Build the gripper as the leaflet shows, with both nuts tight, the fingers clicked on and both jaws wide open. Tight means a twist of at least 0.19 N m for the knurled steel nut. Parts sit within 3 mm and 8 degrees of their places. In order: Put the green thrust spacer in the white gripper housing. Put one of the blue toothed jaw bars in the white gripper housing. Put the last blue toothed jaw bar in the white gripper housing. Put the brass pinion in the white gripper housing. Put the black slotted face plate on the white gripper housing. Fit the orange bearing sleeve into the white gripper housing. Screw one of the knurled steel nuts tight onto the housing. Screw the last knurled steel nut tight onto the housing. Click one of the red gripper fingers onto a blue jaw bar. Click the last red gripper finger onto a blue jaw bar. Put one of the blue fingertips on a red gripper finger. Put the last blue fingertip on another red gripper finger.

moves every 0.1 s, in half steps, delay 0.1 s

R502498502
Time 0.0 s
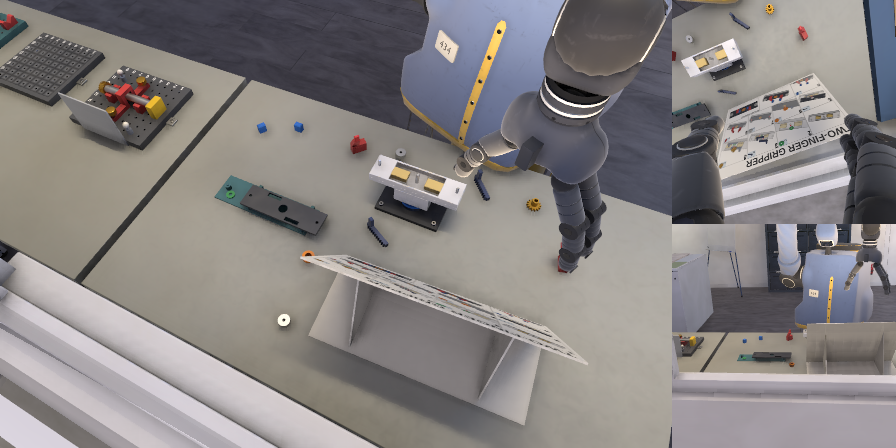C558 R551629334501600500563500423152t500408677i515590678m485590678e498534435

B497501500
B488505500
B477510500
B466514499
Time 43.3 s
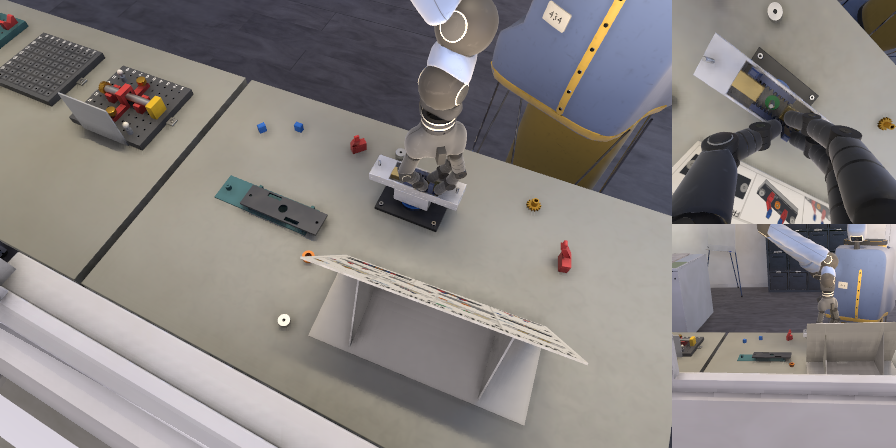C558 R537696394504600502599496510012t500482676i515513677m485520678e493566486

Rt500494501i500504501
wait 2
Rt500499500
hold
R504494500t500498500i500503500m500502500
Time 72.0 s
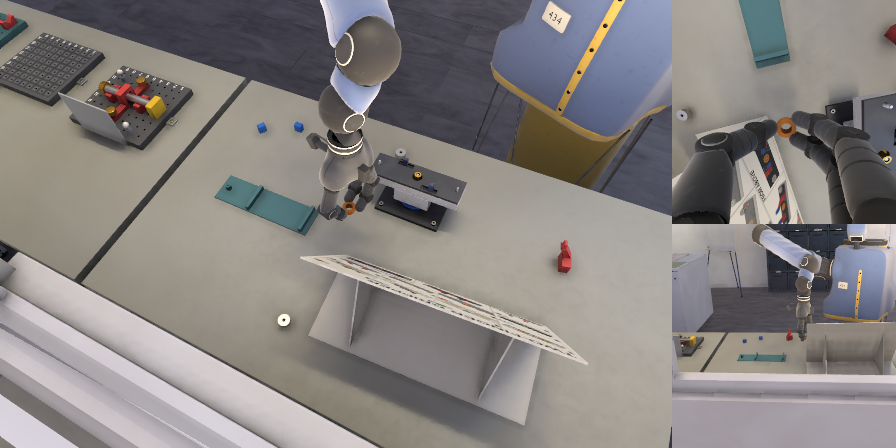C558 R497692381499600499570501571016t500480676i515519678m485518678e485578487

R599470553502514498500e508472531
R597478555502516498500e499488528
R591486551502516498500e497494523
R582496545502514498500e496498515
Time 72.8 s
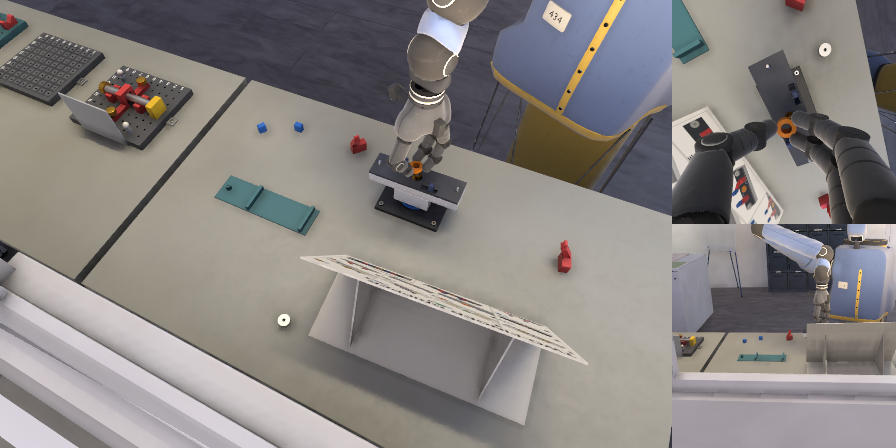C558 R531689400499600499583501556016t500480676i515519678m485518678e487570496

R508512503
R504504500
hold
hold
hold
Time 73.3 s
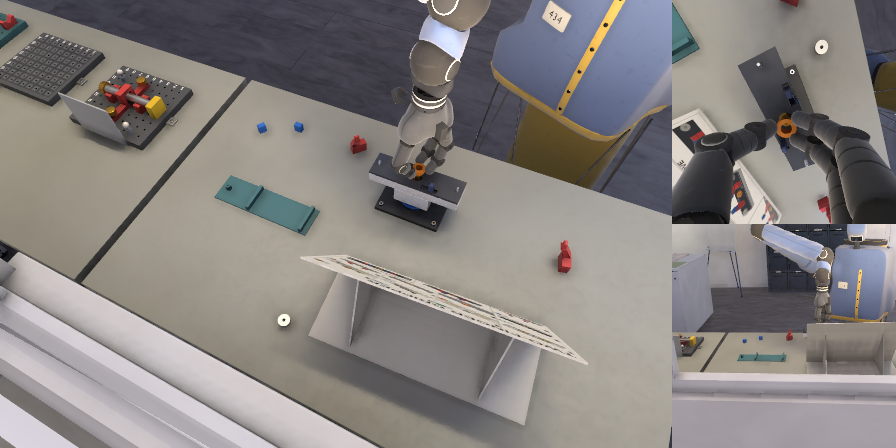C558 R532691401500600500583500556016t500480676i515519678m485518678e487571495

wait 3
R502500502
R502504502502500498500
R502504500
R500504500504500498500
R502502500
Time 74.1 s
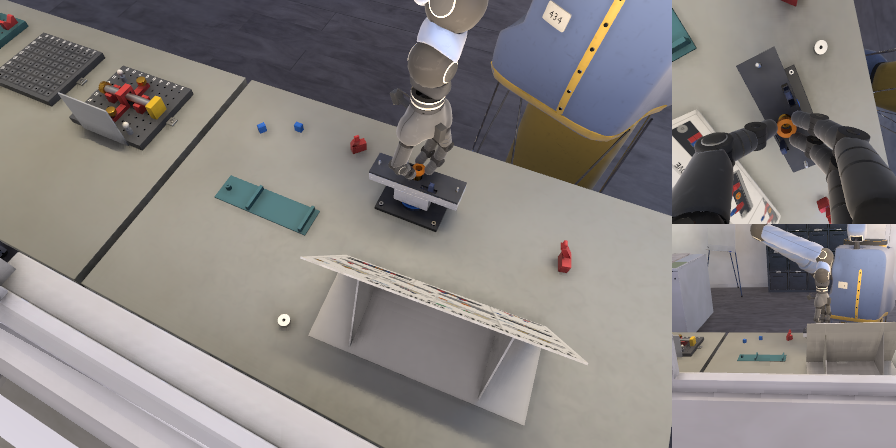C558 R531692401502600501583498556016t500480676i515519678m485518678e486572495

hold
hold
hold
hold
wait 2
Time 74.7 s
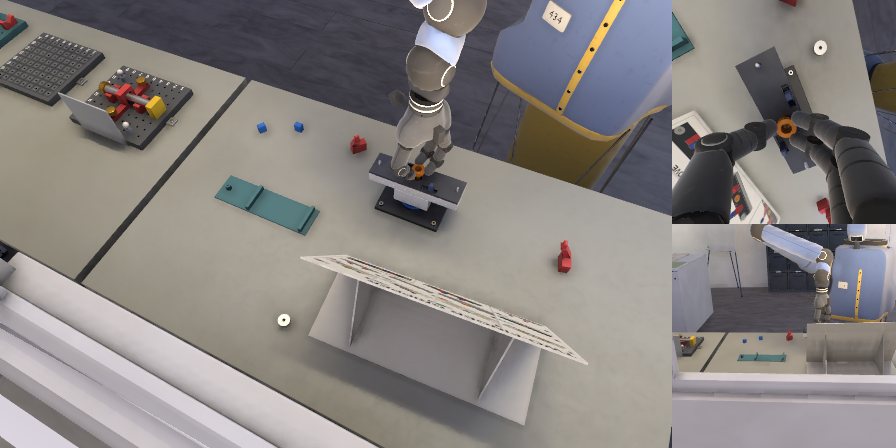C558 R531692401502600502583497556016t500480676i515519678m485518678e486572495

R502500500
hold
hold
R504498500
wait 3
R504498500
R504502500
R504508500
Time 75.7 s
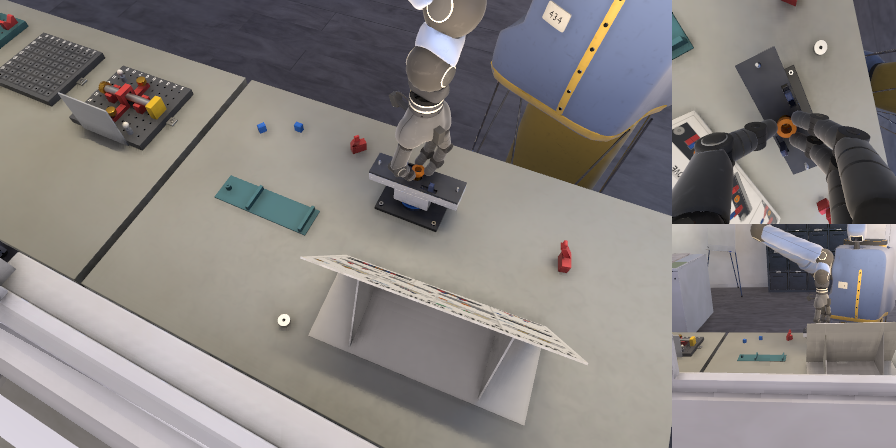C558 R531692401502600502583497556016t500480676i515519678m485518678e486573494

R502512500
R502510500
R504504500
hold
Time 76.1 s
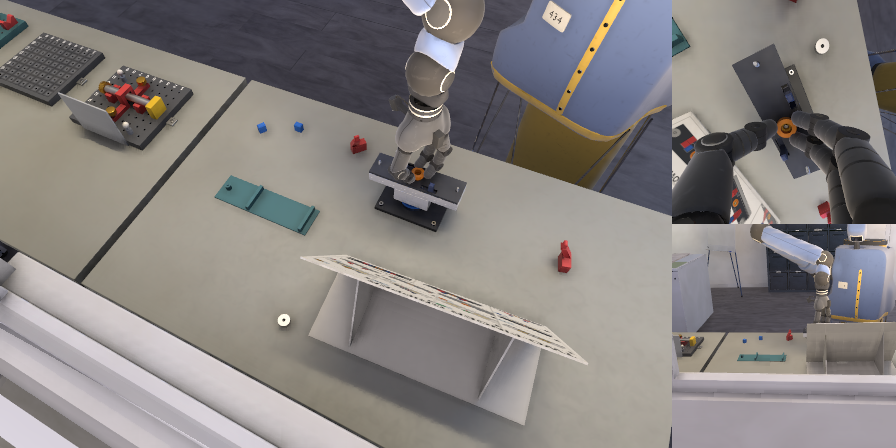C558 R531695401502600502583497556016t500480676i515519678m485518678e485574494

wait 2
Rt500503499i500497499m500497499
Rt500499500i500499500m500499500
Rt500498500i500502500m500502500
hold
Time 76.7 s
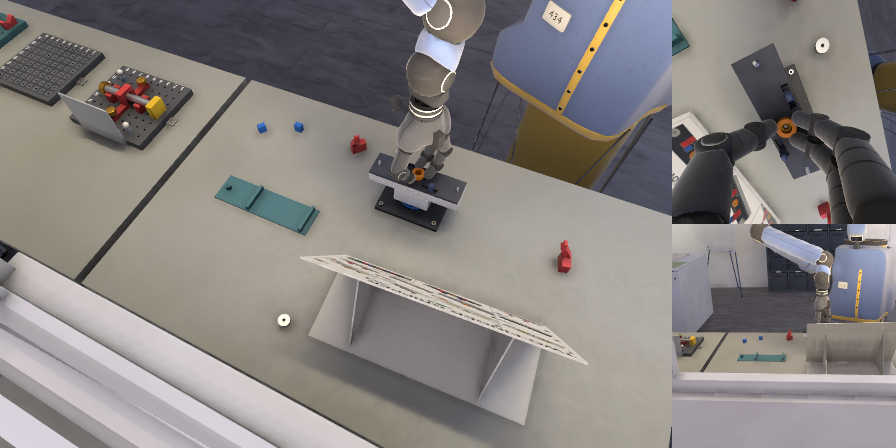C558 R532695401502600502583497556017t500480676i515519678m485519678e485574493

hold
R502498500
R502496500498500500500
R502492500498500502500
R504488500498500504500t500503501
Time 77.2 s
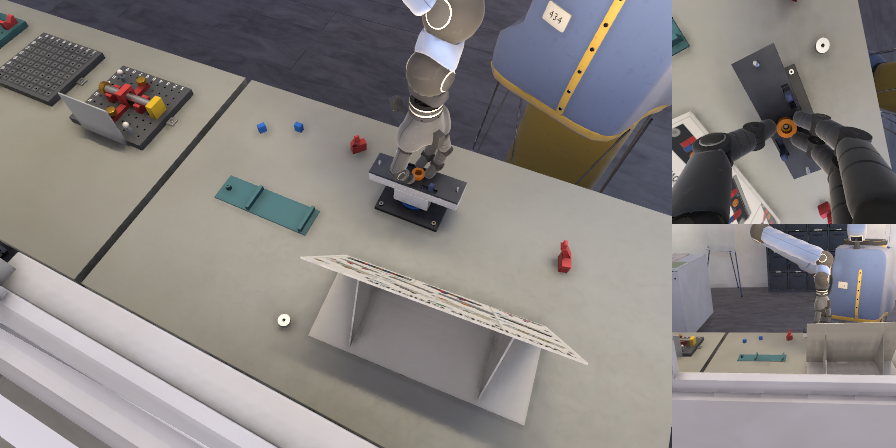C558 R532695401502600501583498556020t500478676i515521678m485520678e485574494

R504488500
R504492500498500502500t500500501e503494506
Rt500501499i500497499m500497499
Rt500504498i500495499m500495499
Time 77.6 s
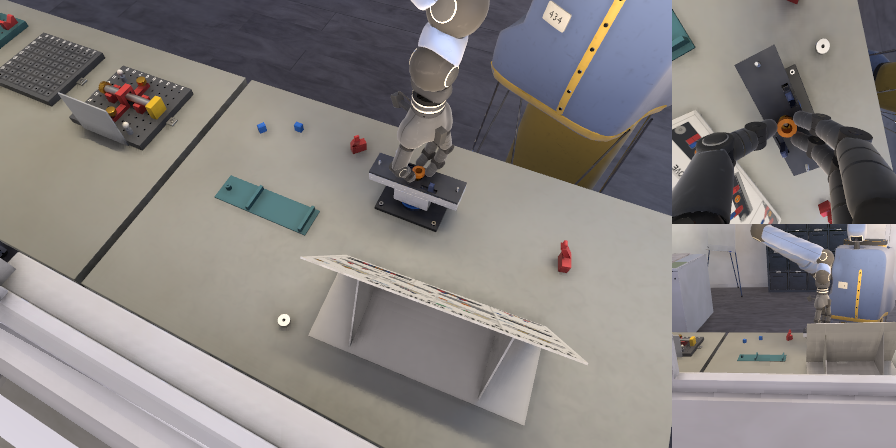C558 R532693401500600500583500556020t500479677i515521678m485521678e486572495

R502502500t500506497i500494498m500494498
R502506500
R504506500t500507498i500494499m500495499
R504504500t500506498
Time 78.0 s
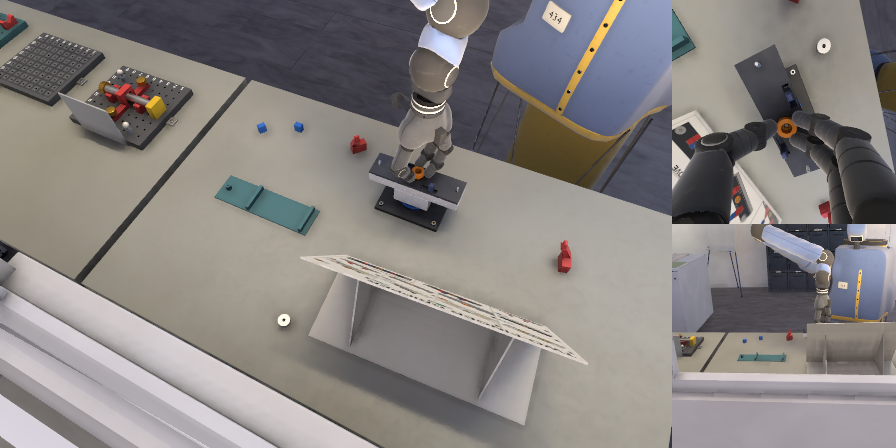C558 R531694401500600500583500556017t500480676i515520678m485519677e486573494

R504504500
Ri500494498
hold
hold
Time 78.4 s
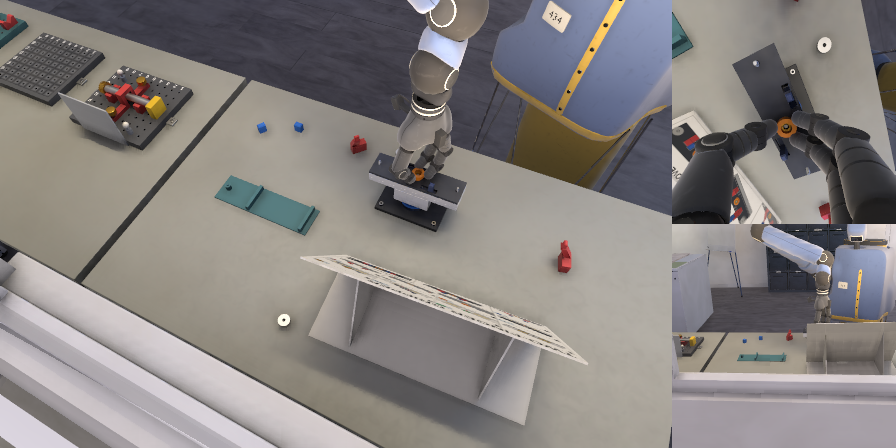C558 R532695401500600500583500556016t500480676i515519678m485518678e486573494

R502500500
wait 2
R502480502500498500500t500503499i500497499m500498499
R503458510500490500500t500501500i500499500m500499500
R504452534500466500500t500499500i500502500m500502500
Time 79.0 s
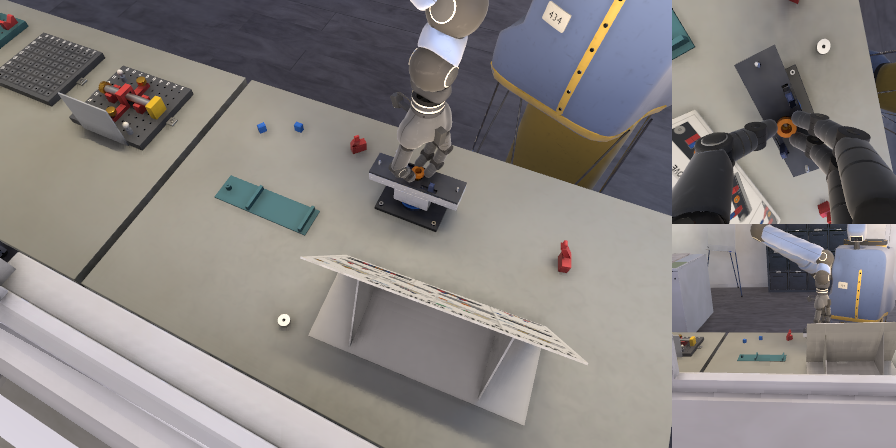C558 R532691401500600500581500559017t500479676i515519678m485519678e487571496

R505460558500442500500t500497500i500503500m500503500e504470564
R504476568500430502500t500496500i500504500m500504500e500476568
R500492566500428502500e494488563
R498510563502428500500i500503500m500503500e489502556
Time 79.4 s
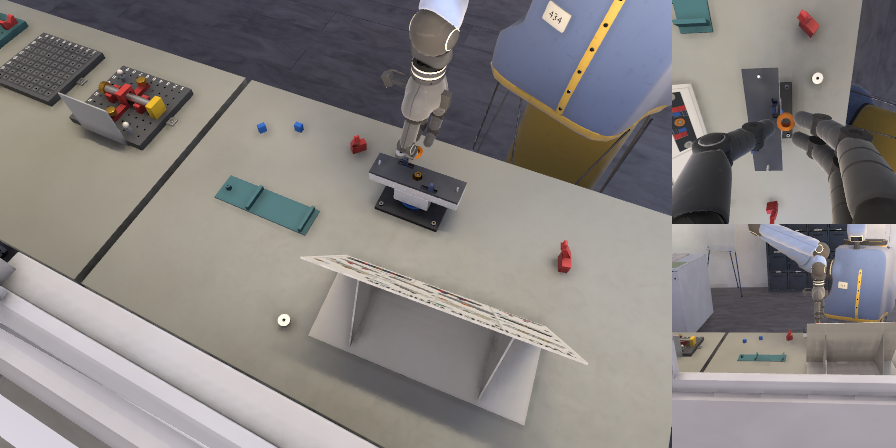C558 R532686415500600499543501590025t500476676i515523678m485522678e487566511

R497524561502430500500t500499500e486510550
R495540559502430500500t500499500m500502500e481522545
R495550557502430500500t500499500e478530537
R494564547502436500500t500499500e475538525
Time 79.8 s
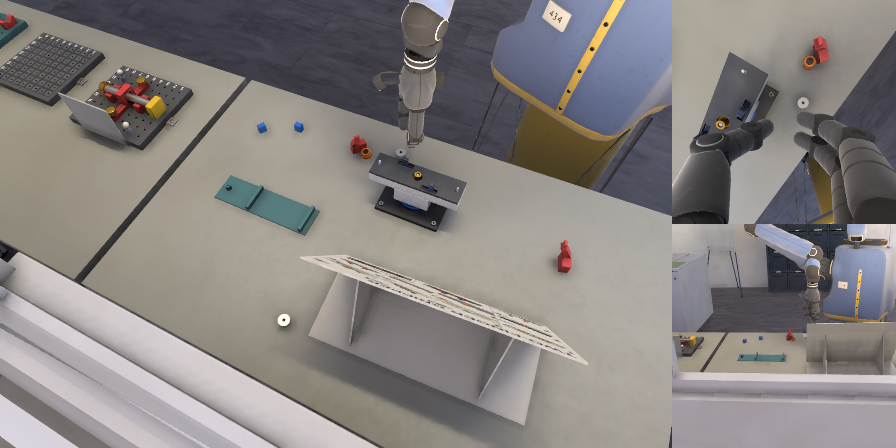C558 R530694428500600500490501599028t500474676i515525678m485525678e483569520

R493572539502446502500
R493564525500462502500
R497552512500478500500
R501538506500490500500
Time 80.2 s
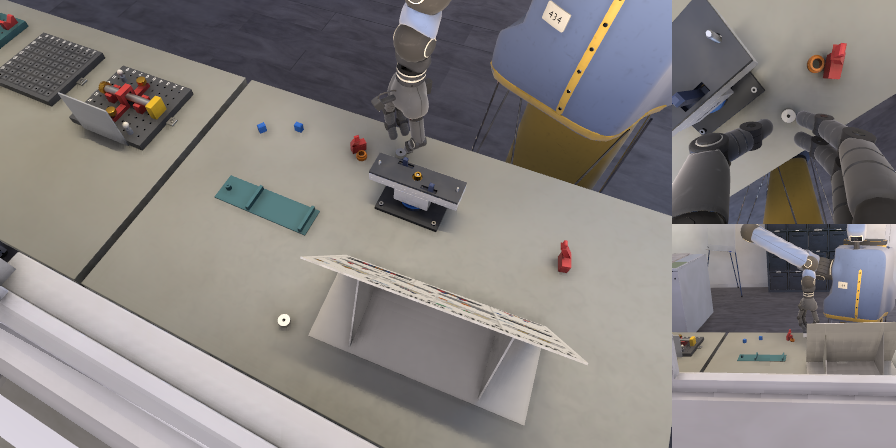C558 R528707434500600500462500592029t500474676i515525678m485525678e479576521

R502526504
R502512502
R502504500
hold
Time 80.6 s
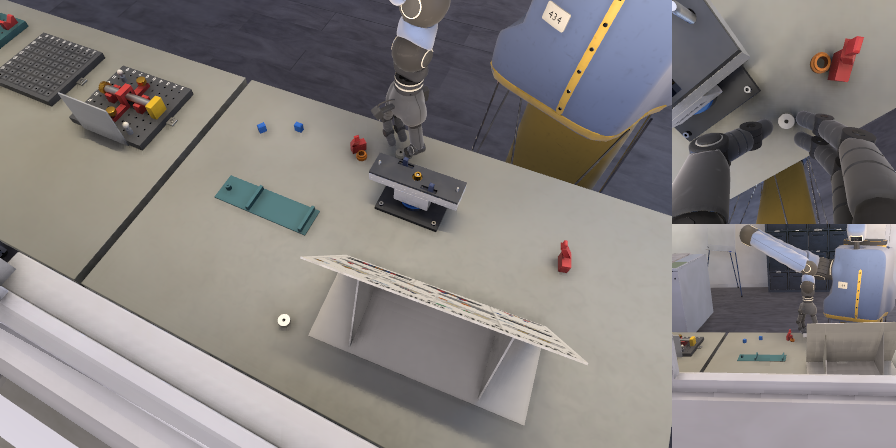C558 R528713435500600500459500591029t500474676i515525678m485525678e477580520

hold
R504498500
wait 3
R498480504500510500500t500498500i500501500m500502500e506488515
R495464509500524500500
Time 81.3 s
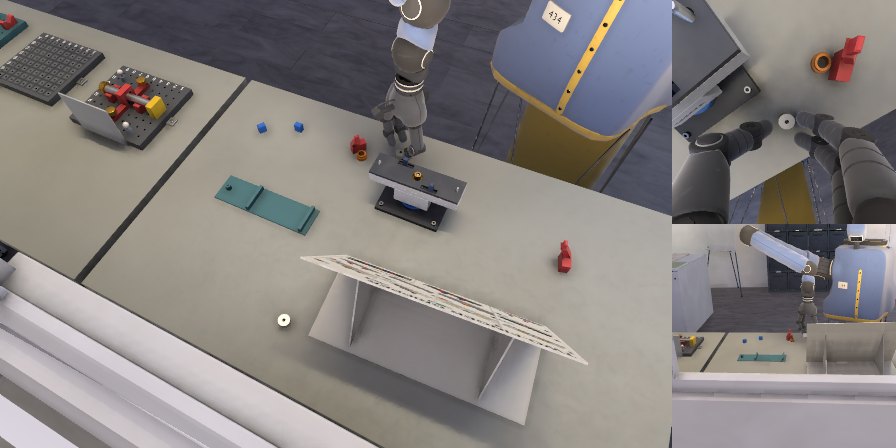C558 R528713435500600500460500592029t500474676i515525678m485525678e477579521

R489460511500546500500m500501500
R481464512500564500500i500501500
R475470511500572500500e501498540
R475478509500574500500e500498534
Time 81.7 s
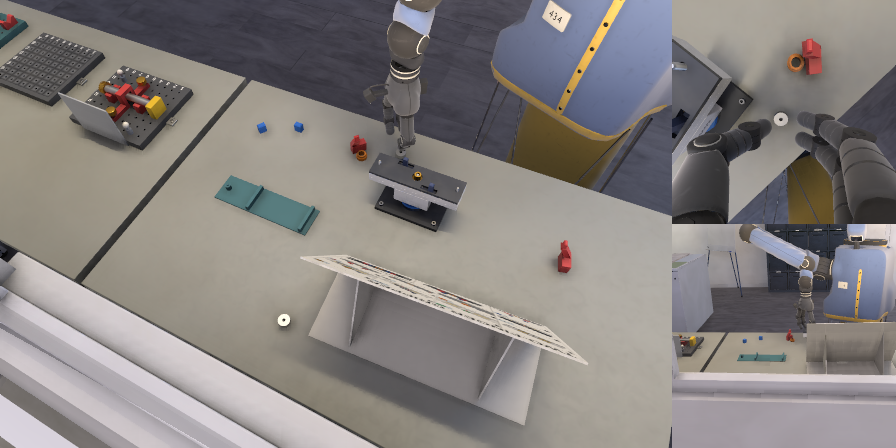C558 R524705438500600500498500600032t500472676i515526678m485526678e478577529

R474486501500574500500e497504525
R473492493500574500500e493512513
R470500487500574500500e492516503
R470506483500574500500e492518497
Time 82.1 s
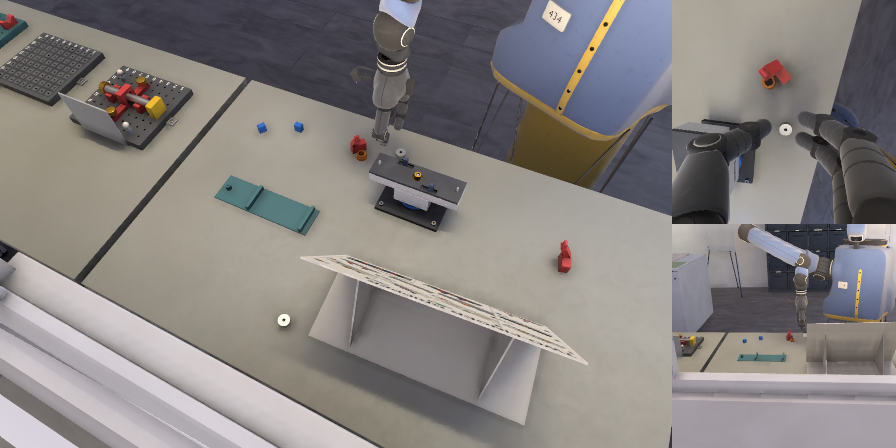C558 R518702437501600500553500585032t500472676i515527678m485526678e477578532

R467512480500574502500
R467516478500572502500
R471520477500566500500
R474520483500560500500e489524491
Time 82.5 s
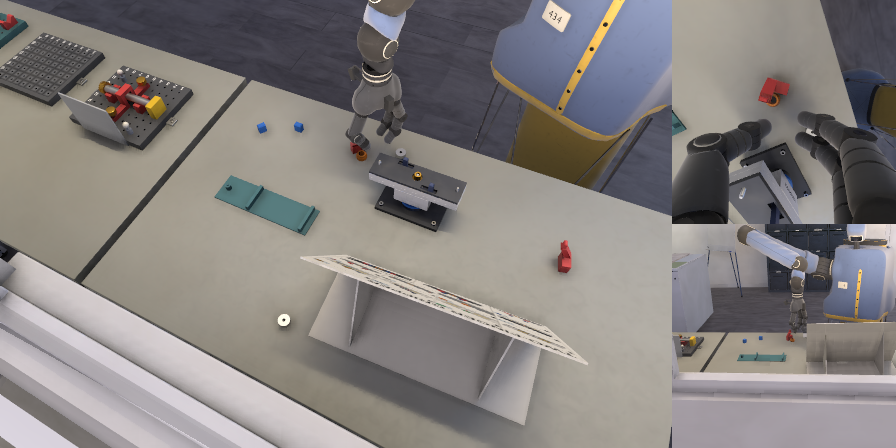C558 R510706433500600500590499544032t500472676i515527678m485526678e475583529

R479518492498550502500e492518499
R486514500498538502500e493518505
R495514505500526500500
R498514504500516500500
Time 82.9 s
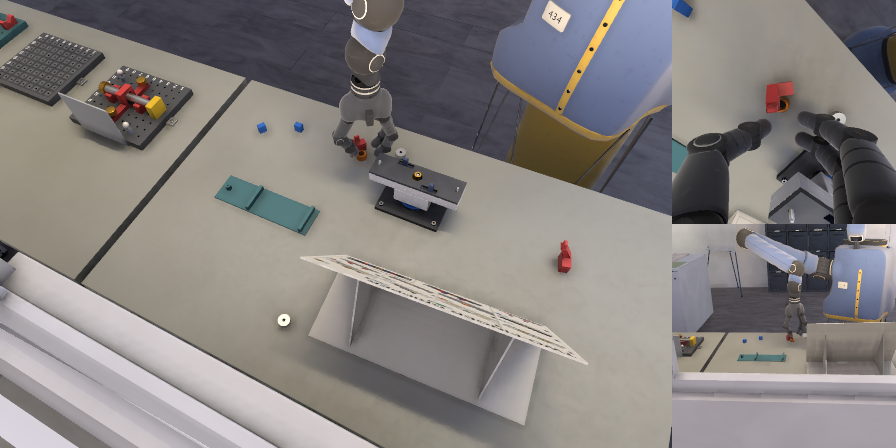C558 R505710432500600500599500511032t500472676i515527678m485526678e473587529

R500508502
R502504500
R502500500
hold
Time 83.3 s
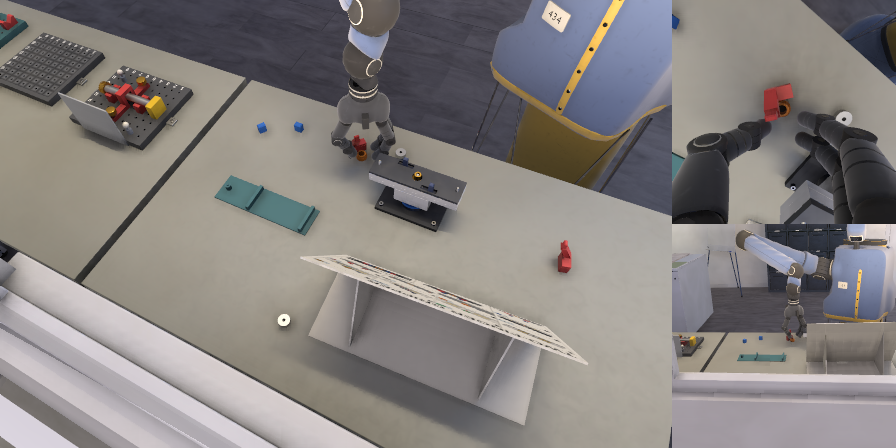C558 R505713432501600500600499506032t500472676i515527678m485526678e473588529

hold
hold
R500498504
R497500510
R496508515
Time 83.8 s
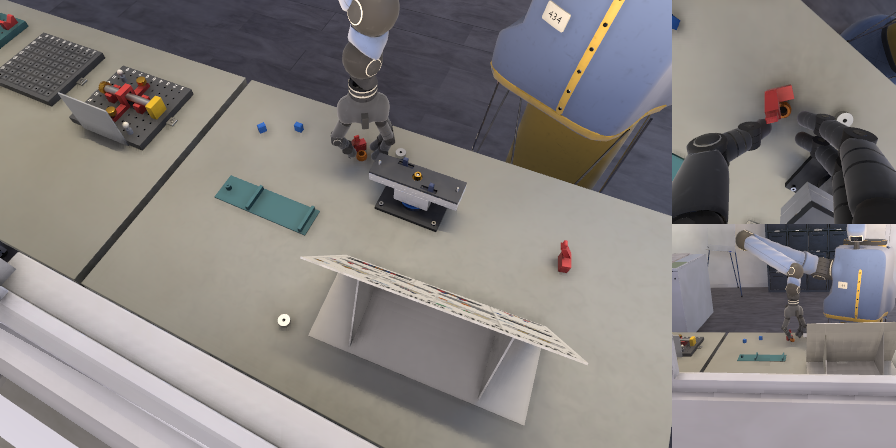C558 R504713433500600500600500506032t500472676i515527678m485526678e472588530

R494514517
R495518513
R500518504
R504514500
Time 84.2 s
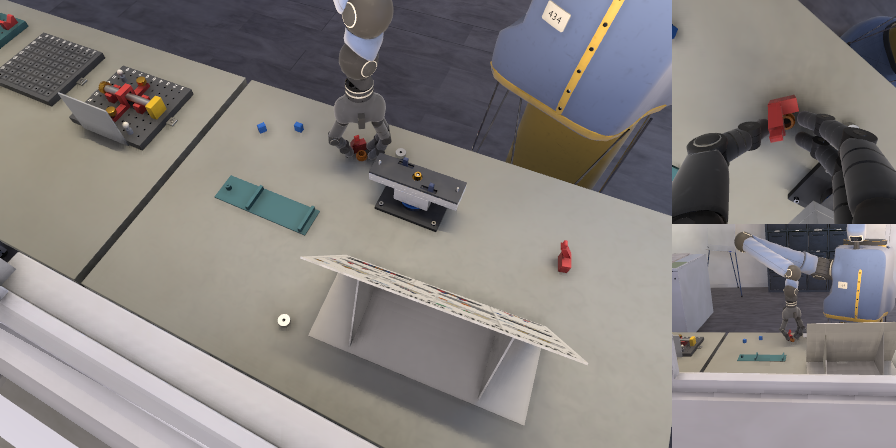C558 R503717436501600500600499506032t500472676i515527678m485526678e471591532

R504510498
hold
R502500500
Rt500504500i500495500m500496500
